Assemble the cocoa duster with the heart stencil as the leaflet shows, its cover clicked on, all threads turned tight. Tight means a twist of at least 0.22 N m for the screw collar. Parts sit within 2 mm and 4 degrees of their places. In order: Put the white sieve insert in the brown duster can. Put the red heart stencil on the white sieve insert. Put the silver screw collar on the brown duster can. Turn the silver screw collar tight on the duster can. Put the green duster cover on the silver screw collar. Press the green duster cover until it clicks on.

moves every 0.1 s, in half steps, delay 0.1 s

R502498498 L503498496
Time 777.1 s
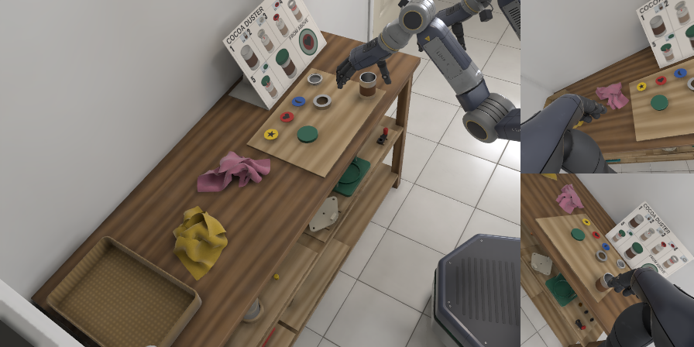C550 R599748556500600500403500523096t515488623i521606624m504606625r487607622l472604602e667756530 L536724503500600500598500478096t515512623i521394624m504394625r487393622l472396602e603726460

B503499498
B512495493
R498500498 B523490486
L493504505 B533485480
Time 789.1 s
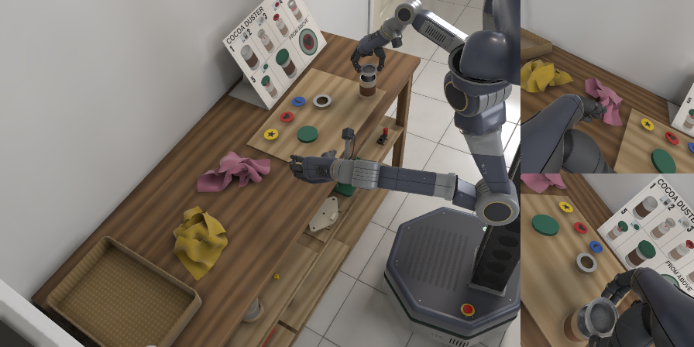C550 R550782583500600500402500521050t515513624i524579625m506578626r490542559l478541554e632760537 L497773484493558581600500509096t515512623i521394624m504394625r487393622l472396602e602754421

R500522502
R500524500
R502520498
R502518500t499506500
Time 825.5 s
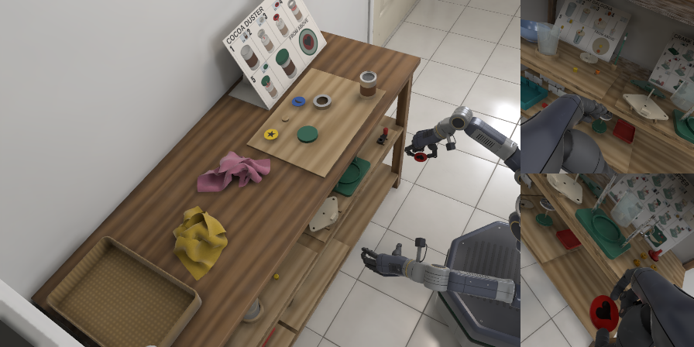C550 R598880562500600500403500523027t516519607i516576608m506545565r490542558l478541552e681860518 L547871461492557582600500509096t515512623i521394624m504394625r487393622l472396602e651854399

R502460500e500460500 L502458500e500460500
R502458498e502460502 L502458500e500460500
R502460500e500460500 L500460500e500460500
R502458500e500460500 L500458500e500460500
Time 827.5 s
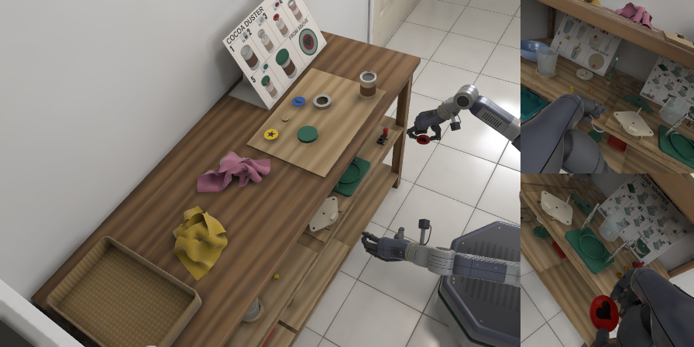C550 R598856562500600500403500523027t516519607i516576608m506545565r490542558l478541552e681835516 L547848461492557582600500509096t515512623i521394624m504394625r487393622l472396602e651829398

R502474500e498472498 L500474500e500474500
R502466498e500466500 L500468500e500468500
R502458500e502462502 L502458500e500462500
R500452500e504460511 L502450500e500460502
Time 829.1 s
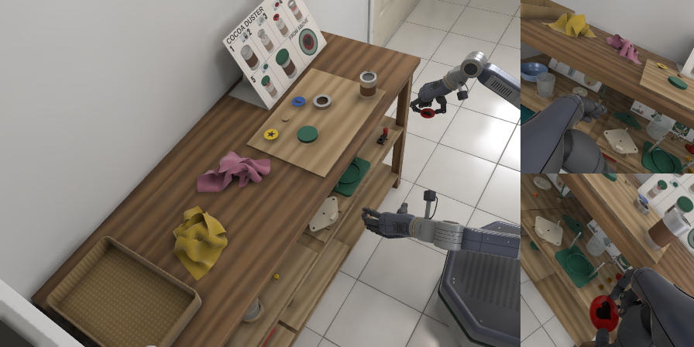C550 R599821562500600500403500523027t516519607i516576608m506545565r490542558l478541552e681803518 L547813461492557582600500510096t515512623i521394624m504394625r487393622l472396602e651797399

R502458498e502460502 L502458500e500460500
R502460500t500504499e500460498 L502460500e500460500
R502460500e500460500 L502458498e500460500
R500460498e500460502 L502458498e500460500
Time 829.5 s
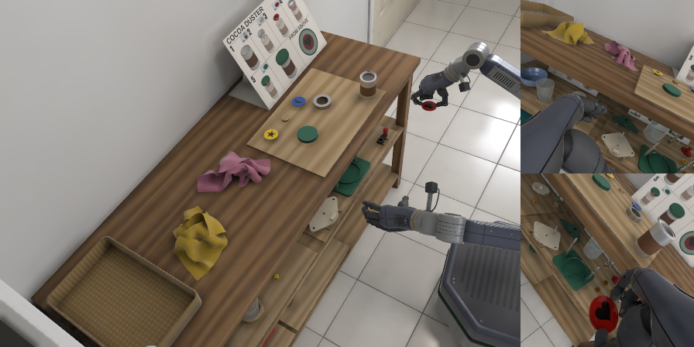C550 R598812562500600500403500523027t517518607i516575607m506545565r490542558l478541552e681792518 L547803461492557582600500509096t515512623i521394624m504394625r487393622l472396602e651786399

R502458500e502460502 L502458500e500460502
R502460498e500460498 L500460500e500460502
R502460500e500460498 L500460500e500460500
R502460500e500460500 L502460498e500460500
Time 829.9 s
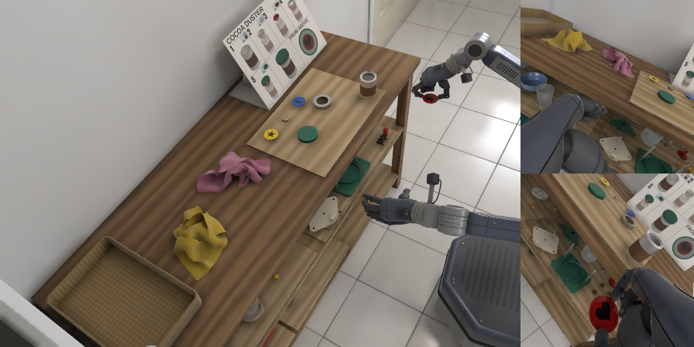C550 R598803562500600500403500523027t517518607i516575607m506545565r490542558l478541552e681783518 L546794461492557582600500510096t515512623i521394624m504394625r487393622l472396602e651777399

R502458500e501460504 L502458498e500460500
R502458500e500460502 L502458500e500460500
R502460498e500460500 L502460500e500460500
R502460498e500460500 L502458500e500460500
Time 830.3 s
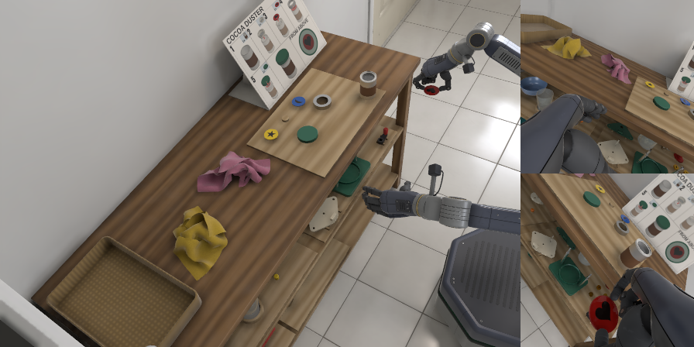C550 R598794562500600500403500522027t517518607i516575607m506545565r490542558l478541552e681774518 L547785461492557582600500509096t515512623i521394624m504394625r487393622l472396602e651768399

R502458500e500460500 L502458498e500460500
R500458498e500460502 L502458498e500460500
R502462500e498460498 L502462498e500460500
R502468500e496460489 L502468500e500460498
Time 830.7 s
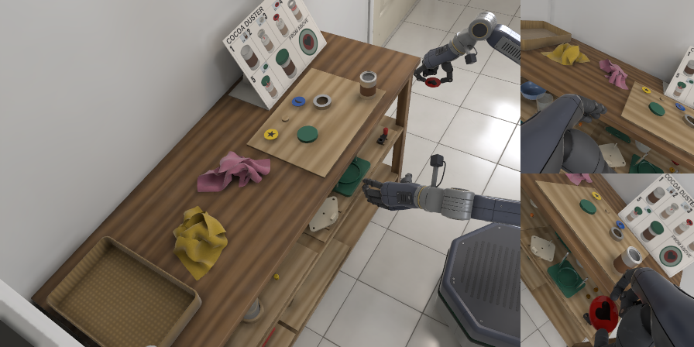C550 R598786562500600500403500523027t517518607i516575607m506545565r490542558l478541552e681767518 L547777461492557582600500509096t515512623i521394624m504394625r487393622l472396602e651761399

R502476498e495466485 L502478500e500464498
R502486498e498478491 L502486500e500480500
R502494500 L502492498e500494500
R502496500
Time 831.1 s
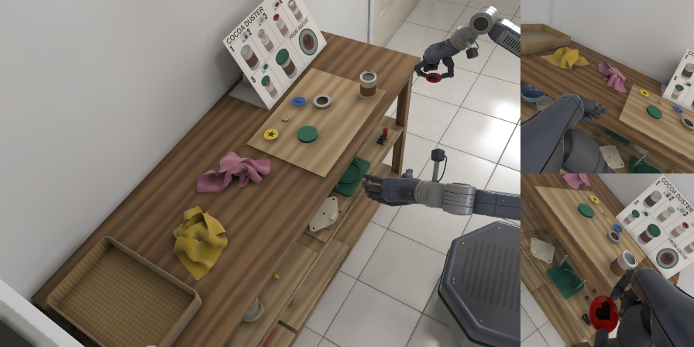C550 R598782562500600500403500523027t517518607i516575607m506545565r490542558l478541552e681760515 L547773461492557582600500509096t515512623i521394624m504394625r487393622l472396602e651754398

hold
hold
hold
B502500500
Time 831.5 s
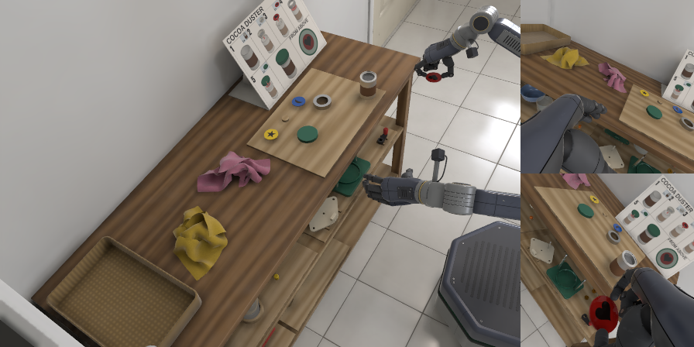C550 R598782562500600500403500523027t517518607i516575607m506545565r490542558l478541552e681760516 L547773461492557582600500509096t515512623i521394624m504394625r487393622l472396602e651754398

B510500500
B521500500
B532500500
L491504504 B542500500
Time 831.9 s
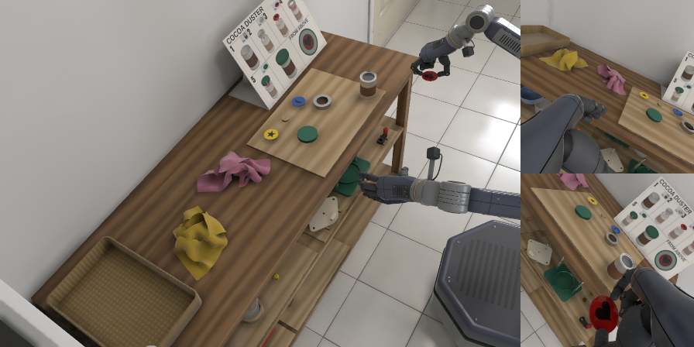C550 R592781565500600500403500523027t517518607i516575607m506545565r490542558l478541552e673760519 L540773463492557582600500510096t515512623i521394624m504394625r487393622l472396602e644754402

B549500500
B554500501
B555500501
B554500500
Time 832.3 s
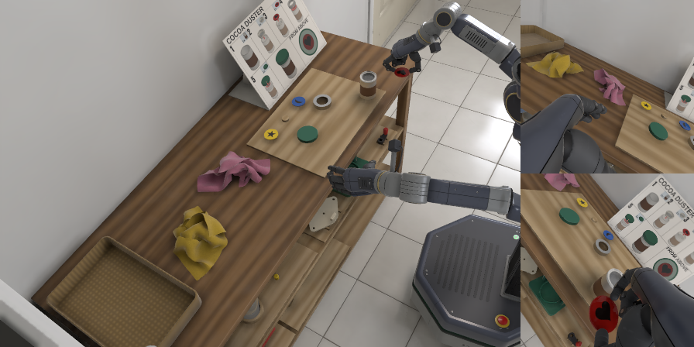C550 R569782574500600500403500522027t517518607i516575607m506545565r490542558l478541552e652760529 L518773473492557582600500510096t515512623i521394624m504394625r487393622l472396602e623754411

B549500500
B543500500
B535500500
B525500500
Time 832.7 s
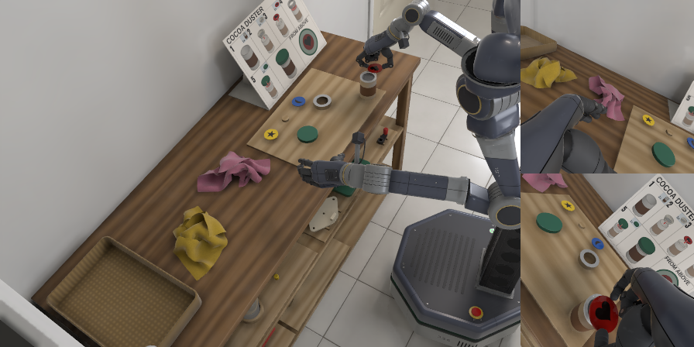C550 R552782582500600500403500522027t517518607i516575607m506545565r490542558l478541552e634760536 L500773481492557582600499510096t515512623i521394624m504394625r487393622l472396602e605754419

B513500500
hold
hold
hold
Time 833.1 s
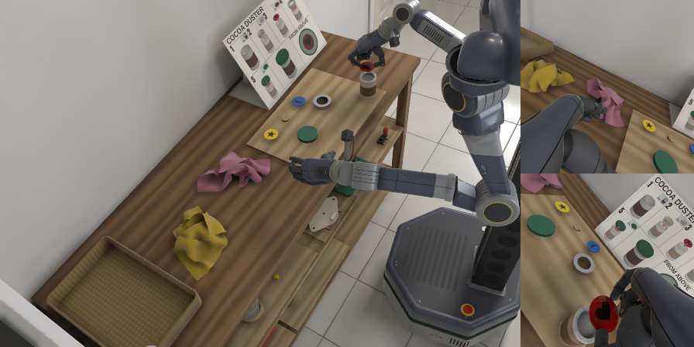C550 R549781584500600500403500523027t517518607i516575607m506545565r490542558l478541552e631760537 L498773482492557582600500510096t515512623i521394624m504394625r487393622l472396602e602754420

hold
hold
hold
hold
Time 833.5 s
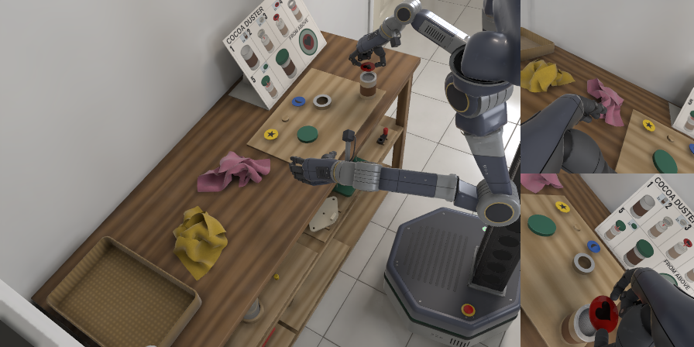C550 R549782584500600500403500523027t517518607i516575607m506545565r490542558l478541552e631760538 L497773482492557582600500510096t515512623i521394624m504394625r487393622l472396602e602754420

hold
hold
hold
R502512500
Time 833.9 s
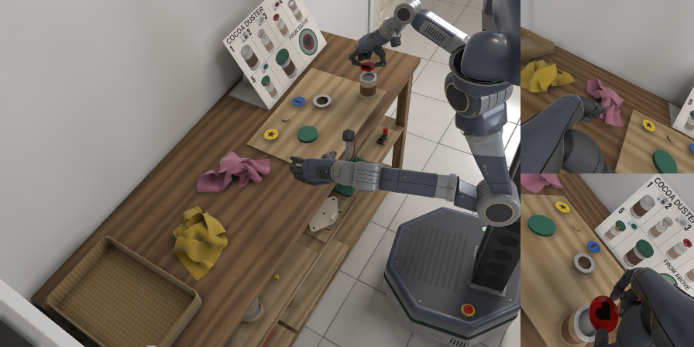C550 R549782584500600500403500523027t517518607i516575607m506545565r490542558l478541552e631760538 L497773482492557582600500510096t515512623i521394624m504394625r487393622l472396602e602754420

R504522501
R506526501
R506526501
R506522501
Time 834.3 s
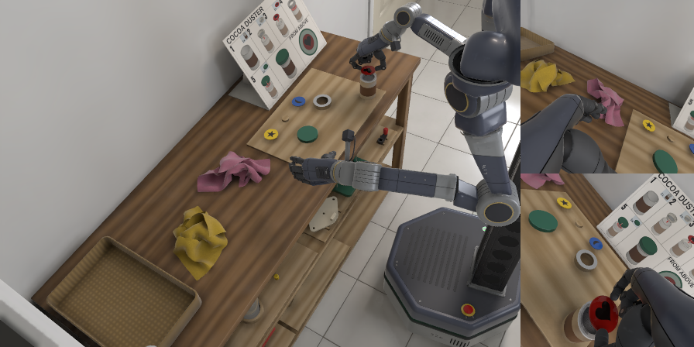C550 R550787584500600500403500523027t517518607i516575607m506545565r490542558l478541552e630760532 L497773482492557582600500510096t515512623i521394624m504394625r487393622l472396602e602754420

R504520499
R502518500
R502514500
R502508500
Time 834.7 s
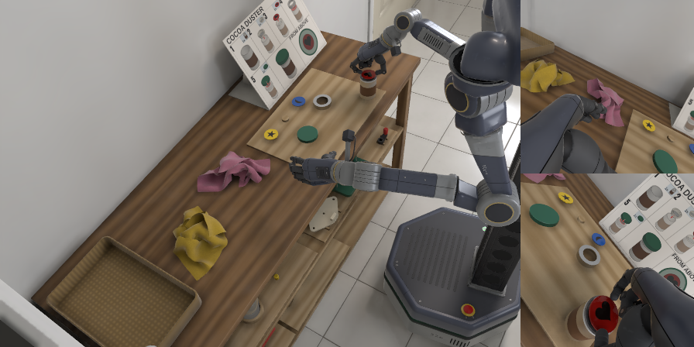C550 R550791584500600500403500523027t517518607i516575607m506545565r490542558l478541552e629760530 L497773482492557582600500510096t515512623i521394624m504394625r487393622l472396602e602754420

hold
hold
Rt499503499i500497499
Rt500501500i500499500
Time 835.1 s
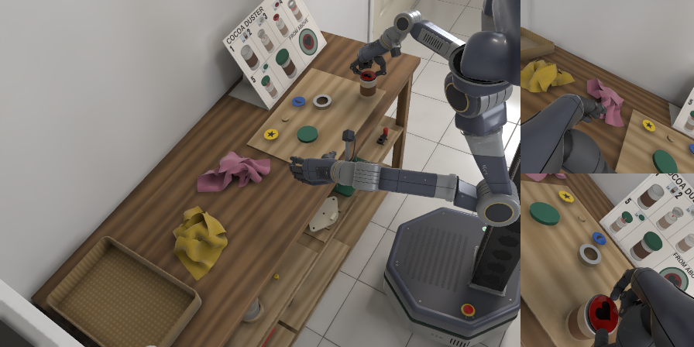C550 R550792584500600500403500522027t516518607i516575607m506545565r490542558l478541552e629760529 L497773482492557582600500510096t515512623i521394624m504394625r487393622l472396602e602754420

Rt500499500i500501500
Rt500498501i500502500
Rt499496502i499504502
Rt499496502i499504503m500499504r500498503l500499502
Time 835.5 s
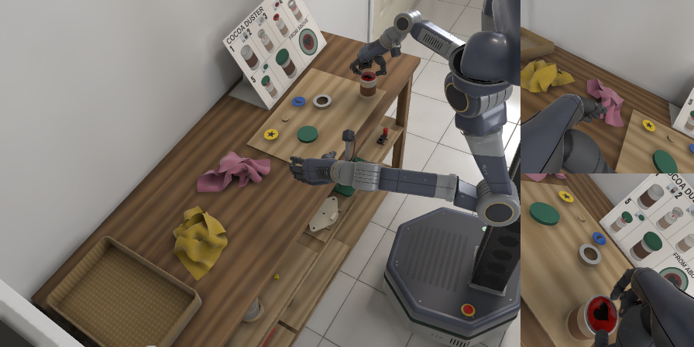C550 R550792584500600500403500523030t516516608i516578608m506545565r490542558l478541552e629760529 L497773482492557582600500510096t515512623i521394624m504394625r487393622l472396602e602754420

Rm500499507r500498504l501497503
Rm500499507r500497504l501498504
Rm500500505r500499503l501498503
Rl500500502
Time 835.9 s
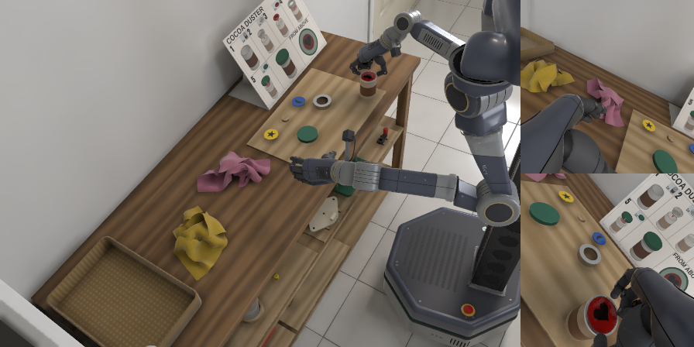C550 R550792584500600500403500523034t515513609i515580610m506543573r490539562l479539556e629760529 L497773482492557582600500510096t515512623i521394624m504394625r487393622l472396602e602754420

Rr500500502l500500502
Rr500500502
Rl500500502
R502496498r500501501
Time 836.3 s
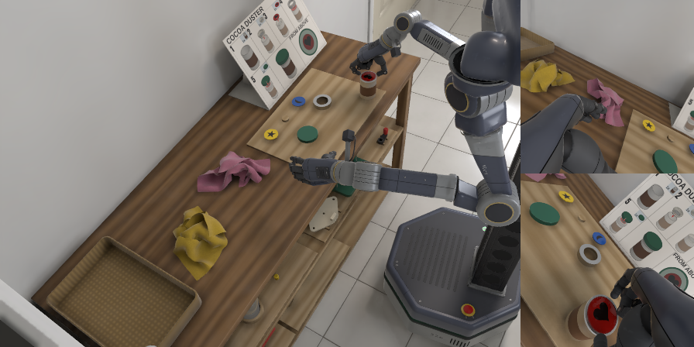C550 R550792584500600500403500523034t515513609i515580610m506544574r490539565l478538558e629760529 L497773482492557582600500510096t515512623i521394624m504394625r487393622l472396602e602754420

R502482498r500501501
R502468498
R502464500m500500501r500500501
R502468500
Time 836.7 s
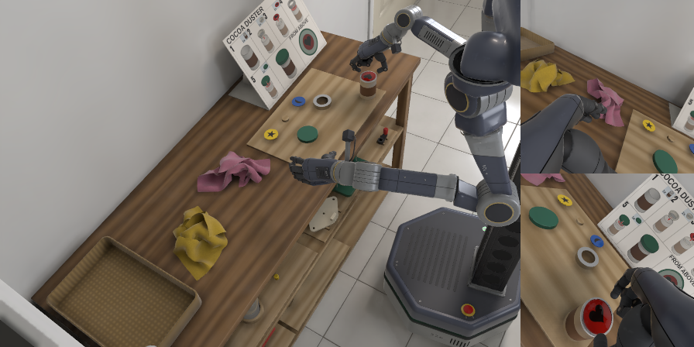C550 R550786584500600500403500523034t515513609i515580610m506544574r490540566l478539559e630760532 L497773482492557582600500510096t515512623i521394624m504394625r487393622l472396602e602754420

R502482500
hold
hold
hold
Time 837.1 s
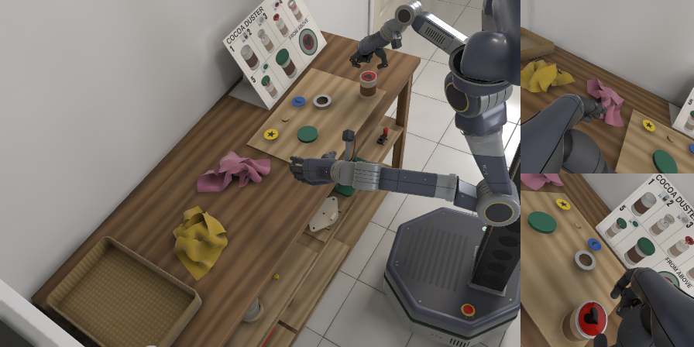C550 R550784584500600500403500523034t515513609i515580610m506544575r490540566l478539559e631760535 L497773482492557582600500510096t515512623i521394624m504394625r487393622l472396602e602754420

hold
hold
R504500501
hold
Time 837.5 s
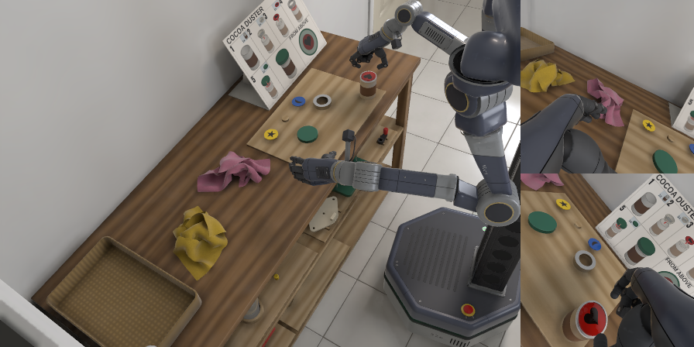C550 R550784584500600500403500522034t515513609i515580610m506544575r490540566l478539559e631760535 L497773482492557582600500510096t515512623i521394624m504394625r487393622l472396602e602754420

hold
hold
Rt500500501i500501502
Rt501496507i501507509m500501511
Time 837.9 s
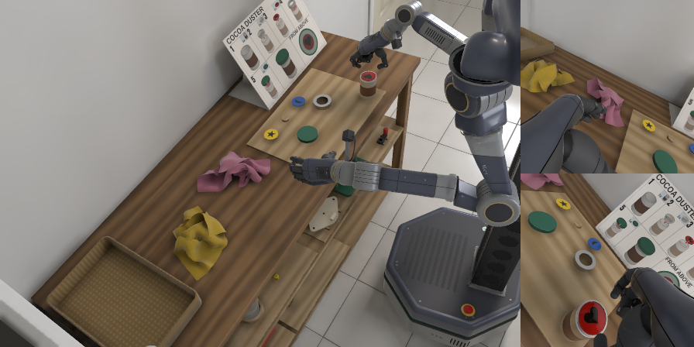C550 R550784584500600500403500523034t515513610i515581611m506544575r490540566l478539559e630760534 L497773482492557582600500510096t515512623i521394624m504394625r487393622l472396602e602754420

Rt501488512i503516513m499514534
Rt501480512i505521510m499537546
Rt499481506i507516504m501557535
Rt501488501i506507501m502547515
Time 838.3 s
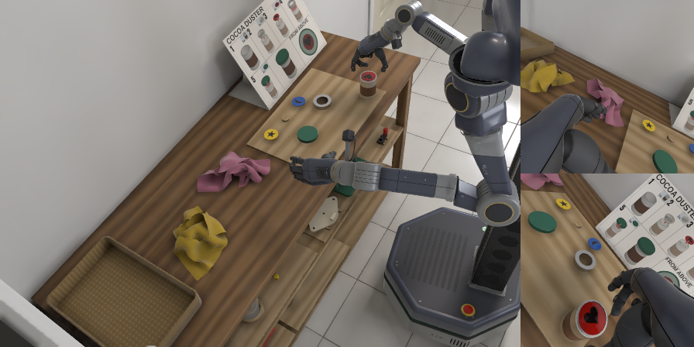C550 R550784584500600500403500523084t516493624i520604624m505580624r490540566l478539559e630760534 L497773482492557582600500510096t515512623i521394624m504394625r487393622l472396602e602754420

Rt499495500m501527502
Rt499498500i501500500
hold
hold
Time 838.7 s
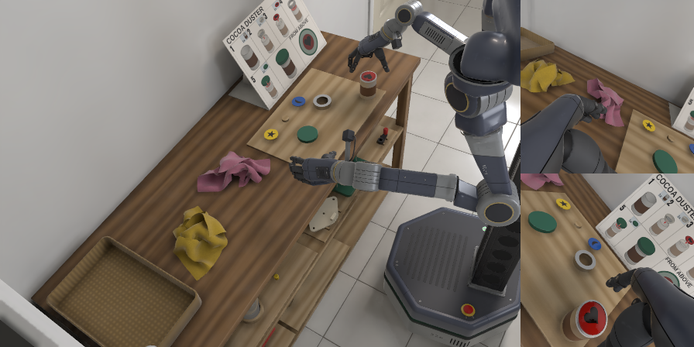C550 R550784584500600500403500523096t515488623i524604625m506606626r490540566l478539559e630760534 L497773482492557582600500510096t515512623i521394624m504394625r487393622l472396602e602754420

R502498498500524500500t500508501i500492500m500492499
R502498498500548500500t500511501i500488500m500488499e484492444
R500498498500556500500t500513501i500488500m500488500
R500500498500554500500t500512500i500488500m500487500
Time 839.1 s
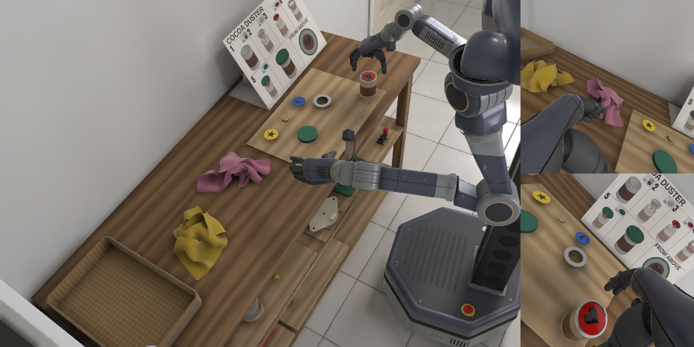C550 R550784584500600499413501549079t515499624i523592625m506595625r490540566l478539559e628759526 L497773482492557582600500510096t515512623i521394624m504394625r487393622l472396602e602754420

R501510496502534500500t500512500i500494500m500487500
R501518496t500505500i500495500m500495500
R501520496t500505500i500496500m500495500
R501516496i500497500m500499500r500500499l501501500
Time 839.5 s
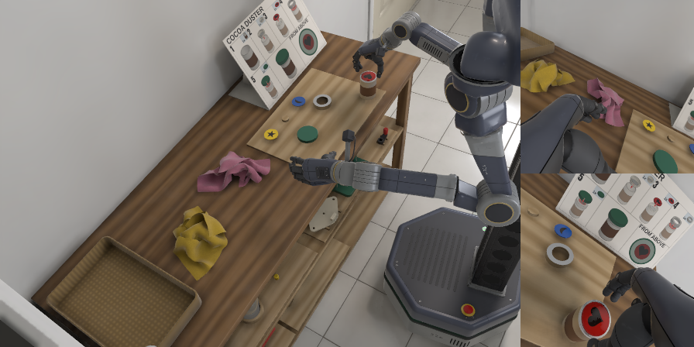C550 R550787583500600500421500562060t515509625i523584625m506584625r490540566l478539559e627757519 L497773482492557582600500510096t515512623i521394624m504394625r487393622l472396602e602754420

Rt500502500i500498500m500498500r500501500
Rt500502500i500498500m500498500
Rt500507500i500496500m500496500r500500497l500500498
Rt500502500i500499500m500499500r500499500l500499500
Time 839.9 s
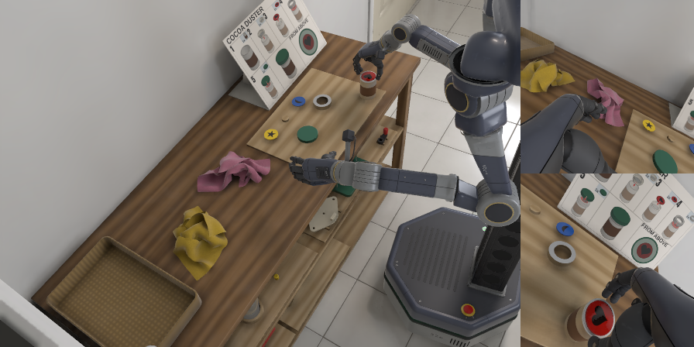C550 R550788583500600500421500562052t515513624i523581625m506581625r490541565l479539559e627757519 L497773482492557582600500510096t515512623i521394624m504394625r487393622l472396602e602754420

Rt500502500i500497500m500497500l500500501
Rt499504500i500495500m500495500r500500502
hold
Rt499500500i500499500m500499500
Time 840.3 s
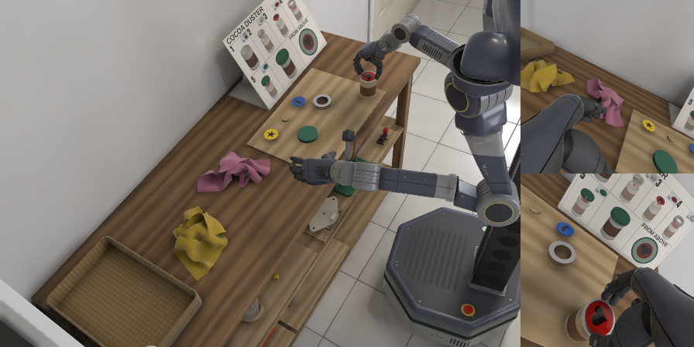C550 R550788583500600500421500562045t515517625i523577625m506577625r490540566l479539560e627757519 L497773482492557582600500510096t515512623i521394624m504394625r487393622l472396602e602754420

Rt500504500i500498500m500498500r500500499l500500499
R502500498t501507499i500496500m500496500r500500497l500500497
hold
Rt500499500i501500500m500499500r500500501l500500501
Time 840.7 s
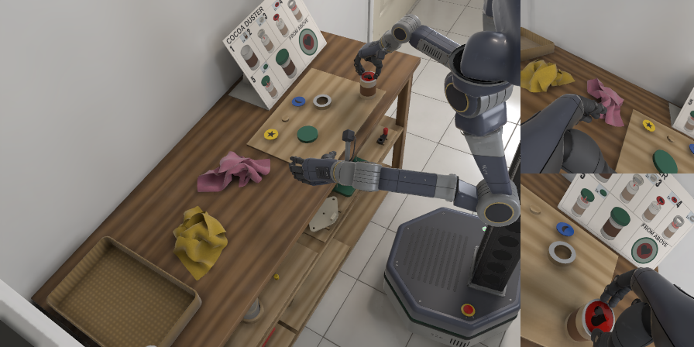C550 R550788583500600500421500562035t515523624i523573625m506573625r490540564l479539557e627757518 L497773482492557582600500510096t515512623i521394624m504394625r487393622l472396602e602754420

Ri500501500
R502500500i500501500
Rt500498500
Rm501501500
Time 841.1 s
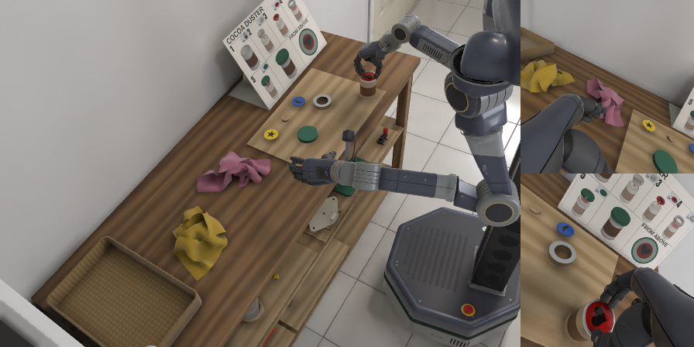C550 R550788583500600500421500561038t515520624i524574625m506573625r490540566l478539559e627757518 L497773482492557582600500510096t515512623i521394624m504394625r487393622l472396602e602754420

hold
Rt500496500i500504500m500506501
R502494500t500489500i500511500m500515500
R502488500m500516500
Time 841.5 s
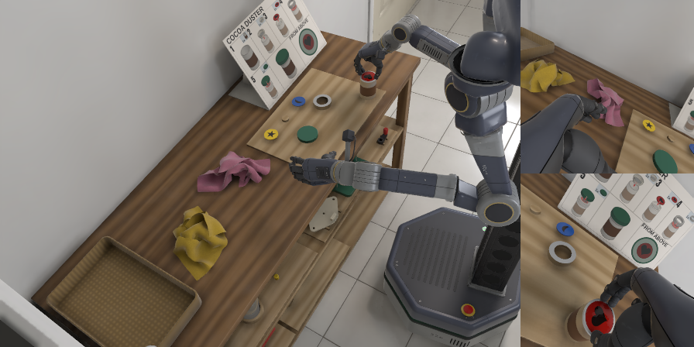C550 R550788583500600500421500562044t515518624i524576625m506576625r490540566l478539559e627757518 L497773482492557582600500510096t515512623i521394624m504394625r487393622l472396602e602754420

R502486500t500493500m500508500
R502486500i500502500m499500500e497502507
R502486500m500497500e497502507
R502486498e500502510
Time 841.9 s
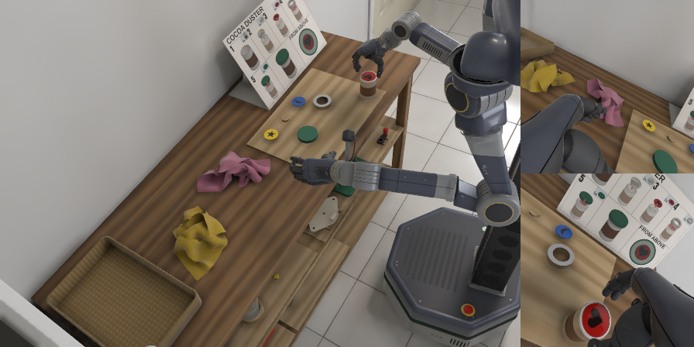C550 R550785583500600500421500561062t515509624i524585625m506587625r490540566l478539559e627758520 L497773482492557582600500510096t515512623i521394624m504394625r487393622l472396602e602754420

Re501502506
R502496500
hold
hold
